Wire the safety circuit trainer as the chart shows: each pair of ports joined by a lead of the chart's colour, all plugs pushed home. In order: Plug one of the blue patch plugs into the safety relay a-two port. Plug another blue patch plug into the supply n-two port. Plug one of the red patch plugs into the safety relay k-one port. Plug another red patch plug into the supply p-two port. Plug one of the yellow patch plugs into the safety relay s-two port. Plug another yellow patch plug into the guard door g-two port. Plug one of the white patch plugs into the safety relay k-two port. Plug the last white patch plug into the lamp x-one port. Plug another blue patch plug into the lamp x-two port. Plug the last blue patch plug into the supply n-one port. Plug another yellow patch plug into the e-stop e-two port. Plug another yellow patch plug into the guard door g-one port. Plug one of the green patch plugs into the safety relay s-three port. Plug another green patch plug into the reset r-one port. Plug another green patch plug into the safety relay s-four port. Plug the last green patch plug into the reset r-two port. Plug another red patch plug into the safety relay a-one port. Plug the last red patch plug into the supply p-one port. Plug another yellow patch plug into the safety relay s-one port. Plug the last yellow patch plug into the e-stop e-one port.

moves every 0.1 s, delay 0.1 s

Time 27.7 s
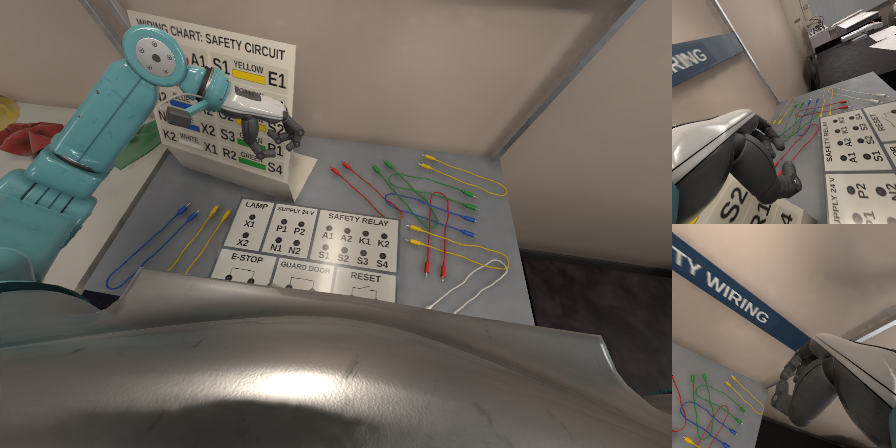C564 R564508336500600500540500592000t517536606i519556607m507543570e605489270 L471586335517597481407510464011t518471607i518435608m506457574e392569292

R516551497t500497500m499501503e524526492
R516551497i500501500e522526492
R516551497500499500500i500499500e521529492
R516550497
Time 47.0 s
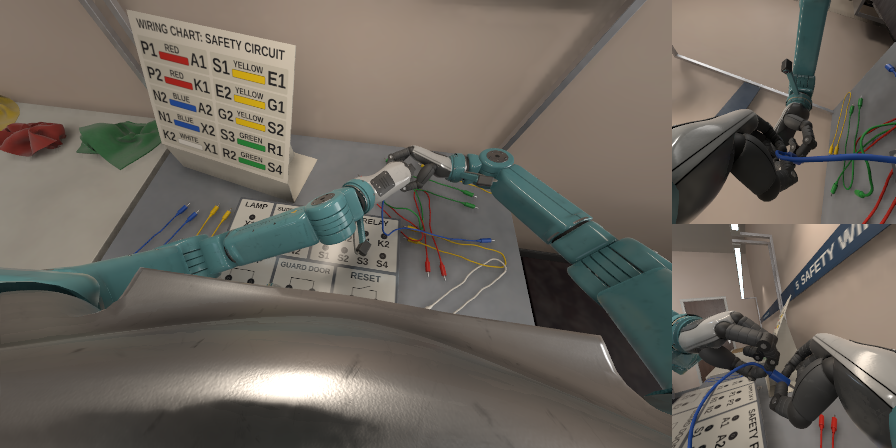C564 R530607333420546463444463574001t517534606i519557607m506545563e602578269 L530601331522572565421553468000t518462607i519441608m506457574e431599281

Lt500496500
Lt500496500
Lt500498497i500504498m500500499
Lt501494495i501508496m500500497
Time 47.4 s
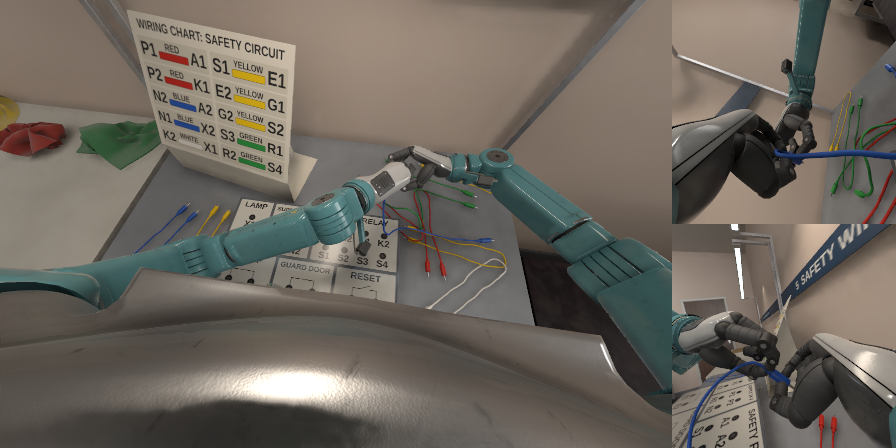C564 R530607333420546463444463574001t517534606i519557607m506545563e602578269 L530601331522572565421553468000t518459607i519441608m506457574e431599281

Lt501491493i502511494
Lm500500497
Lt501493496i501509496m500500497
R501500500 Lt501494496i501508496m500500497
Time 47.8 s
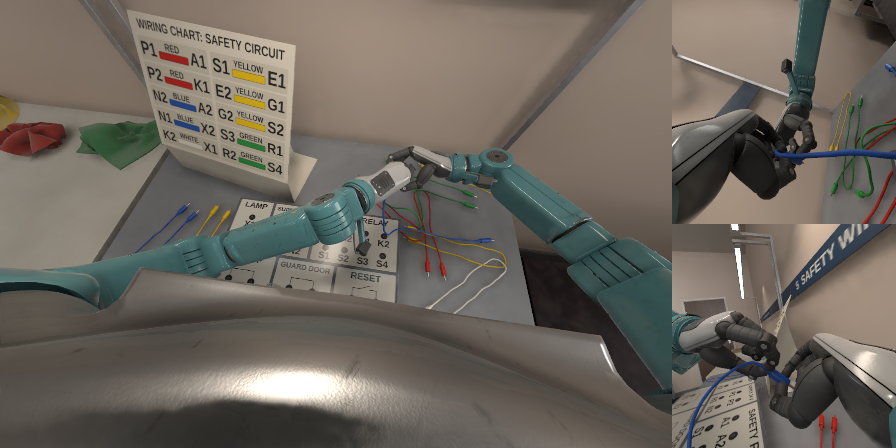C564 R530607333420546463444463574001t517534606i519557607m506545563e602578269 L530601331522572565421553468000t518459606i519442608m506457571e431599281

Lm500500497
L500500500t501495497i501506497m500500497
Lt501496498i501505498m500500497
Rt501505498i501494497 Lt500496498m500500497
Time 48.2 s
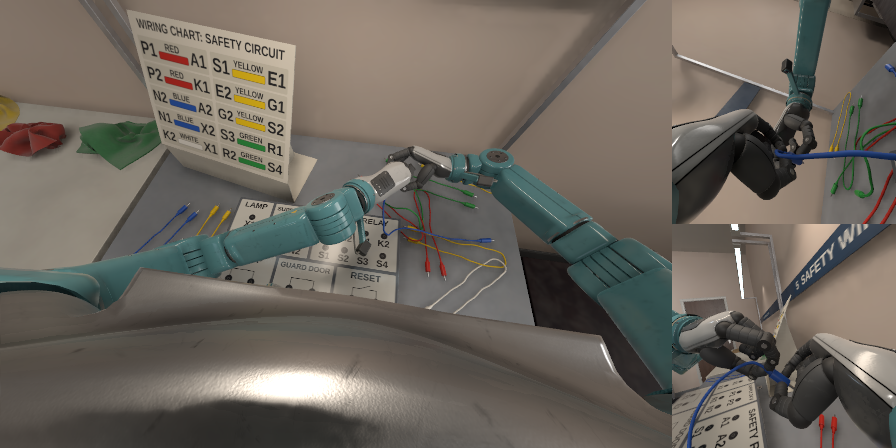C564 R530607333420546463444463574001t517534606i519557608m506545563e602578269 L530601331522572565421553468000t518460606i518442608m506456567e431599281

R500500500t500502499i500498499 Lm500500497
Rt500499500i500501500 Lm500499498
Rt500499500
Rt500498500i500502500
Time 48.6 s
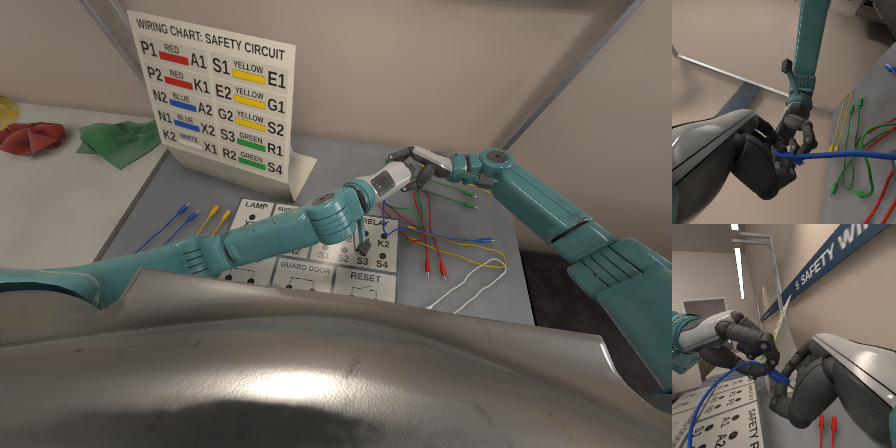C564 R530607333420546463444463574003t517533606i518558608m506545563e602578269 L530601331522572565421553468000t518460606i519442608m506456564e431599281

Rt500497500i500502500
Rt500495501i499506499m500500502
Rt500497500i499505500m500499506
Rt500499500m500498507
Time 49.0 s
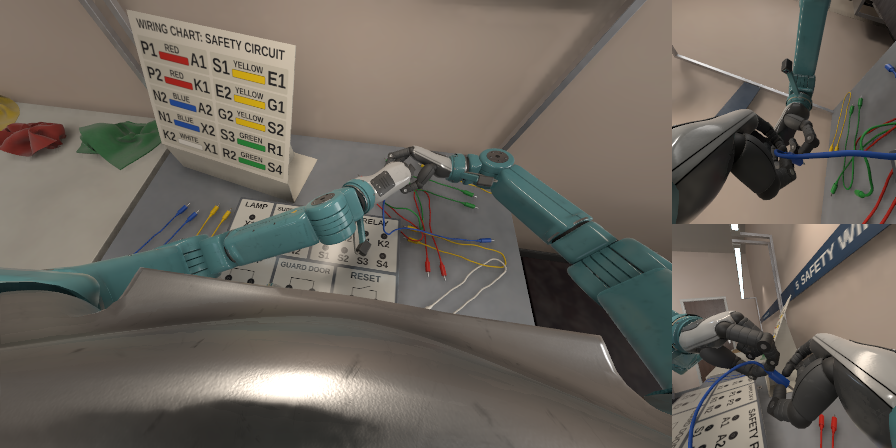C564 R531607333420546463444463574009t517529607i518562607m506544564e602578269 L530601331522572565421553468000t518460606i519442608m506456564e431599281

Rm500499507
R501499500m500500505
R505497502m500501504
R510495504
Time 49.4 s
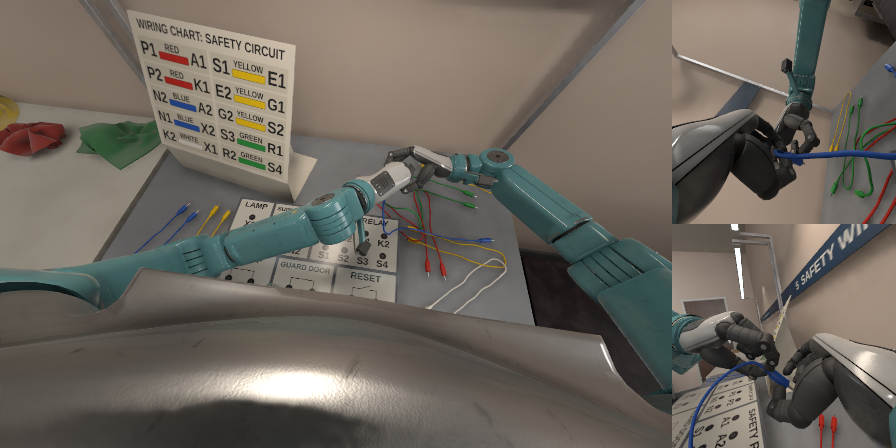C564 R531607333420546463444463574009t517529607i518564608m506543572e602578269 L530601331522572565421553468000t518460606i519442608m506456564e431599281

R520494505501502498500
R529495504501504496500
R535500500502508492500 L499500499
R537505496503511489500 L498500499499500501500
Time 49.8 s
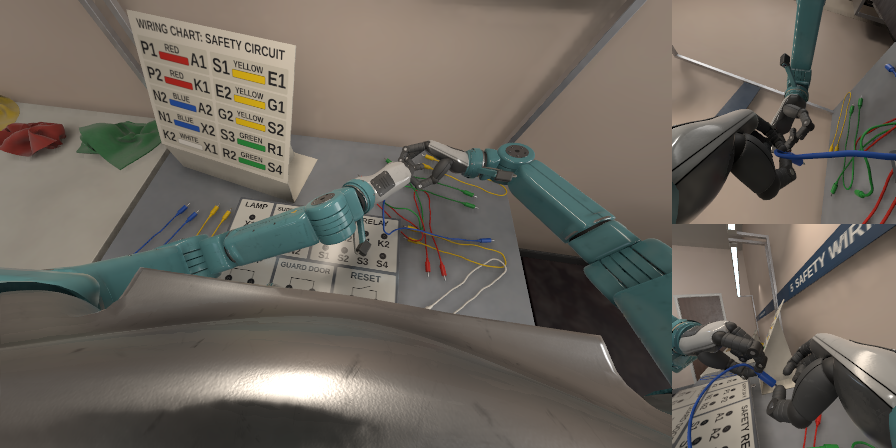C564 R540604335420550467446464576010t517529607i517565608m506544574e606576268 L530601331522572565421553468000t518460606i519442608m506456564e431598281

R537508493503513487500e531483471 L498499498
R535510492502513486500 L498499498498500501500
R535511491502513485500 L498500498
R534513490502513485500 L497500499498500501500
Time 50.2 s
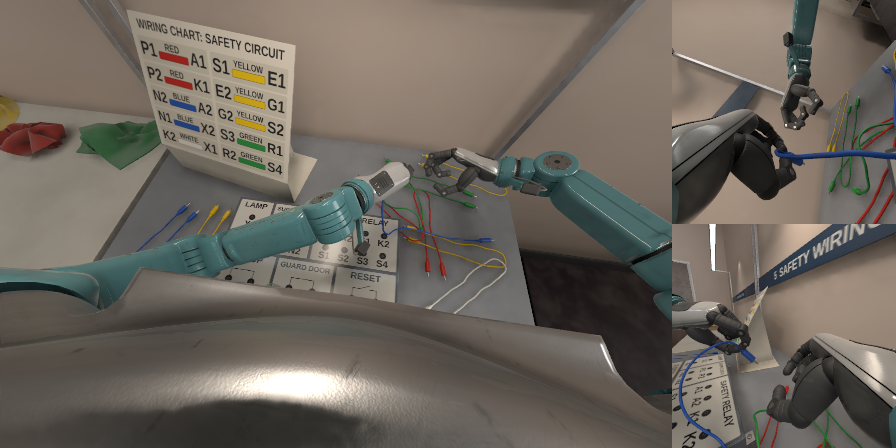C564 R556609333427567483454471584010t517529607i517565608m506544574e618569256 L529601330521574564421551467000t518460606i519442608m506456564e431598281

R534514488501513485500 L497500498498500501500
R534515488500512485500 L497499498498500501500
R534516488500512485500 L496499498497500502500
R534517488500512485500 L496500498497500502500
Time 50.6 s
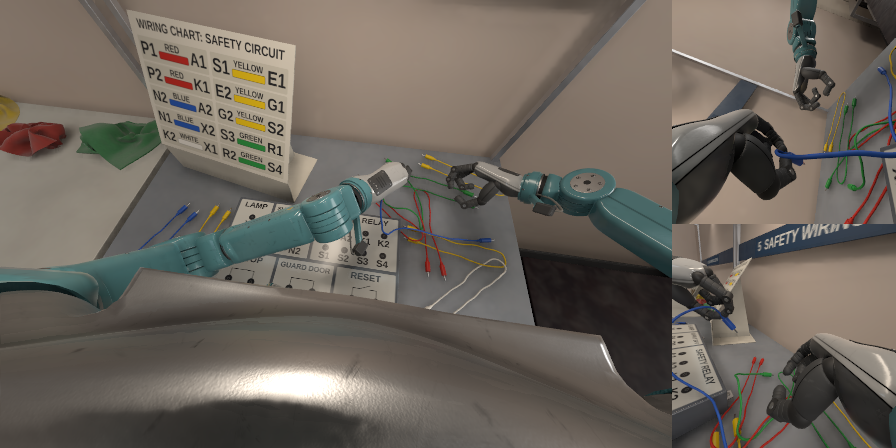C564 R572615328442582497465479591010t517529607i517565608m506544574e626561245 L528601330520576562420549465000t518460606i519442608m506456564e430598282

R533517487499511484500 L496500497497500502500
R533517487499511484500 L496499497497500502500
R533518487498511484500 L496499498497500501500
R532519486497511484500 L497500498497500501500
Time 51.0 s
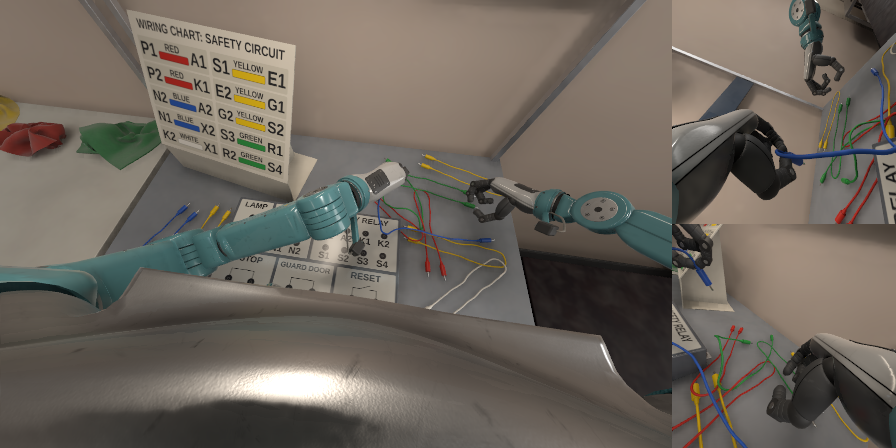C564 R587623323463593504477487597010t517529607i517565608m506544574e631552237 L526601328518579558419545463000t518460606i519442608m506456564e429597283

R532519486497511484500 L498500499
R533520486497511484500 L498499499499500501500
R533521486496511484500 L498500499498500501500
R531522487496510484500 L499500499
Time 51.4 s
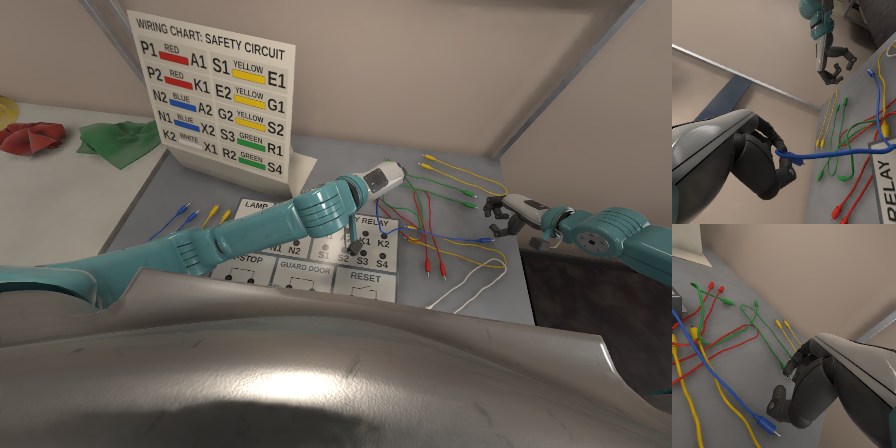C564 R601632317486599504491495599010t517529607i517565608m506544574e632549233 L525601328517581556418543462000t518460606i519442608m506456564e429597283

R525519490497507488500 L499500499
R517515493498503494500 L498500499499500501500
R508510497499501497500 L498500499
R502505499
